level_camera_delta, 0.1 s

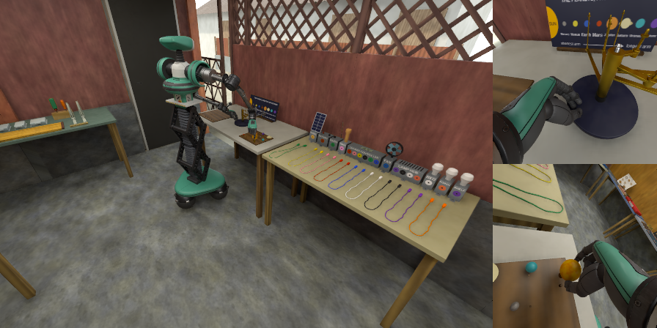R 60 792 1740, 0 100 0, 0 0 -100, 26, tips 15 19 124, 15 75 125, 6 44 63, -10 42 56, -21 41 52. L -115 818 2220, 49 85 -21, -37 -1 -93, 6, tips 15 -37 124, 24 -57 125, 6 -57 125, -10 -40 66, -21 -39 60. Base. Camera 1659, -1 53 85, 100 1 0

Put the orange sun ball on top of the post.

R502500501500500500499t500499500i500501500m500499501r501500500l501499501 L499512502499500501509t500500499m501481507r500500500l500500500 B500500500
